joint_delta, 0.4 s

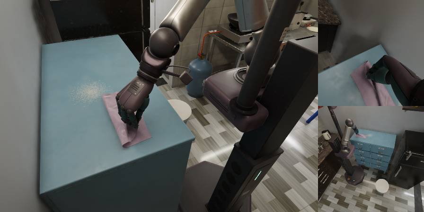R joints -52 30 49 108 -40 19 9, 11 503 1166, 9 2 -100, -40 91 -2, 0, tips 14 46 125, 21 52 126, 4 48 126, -12 47 122, -28 49 110. Torso joints 857. Camera -372 610 1575, 68 -32 -66, -41 -91 2

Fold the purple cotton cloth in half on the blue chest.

R491496495500507507517500t502517494i499489496m501494497r500500500l500500500
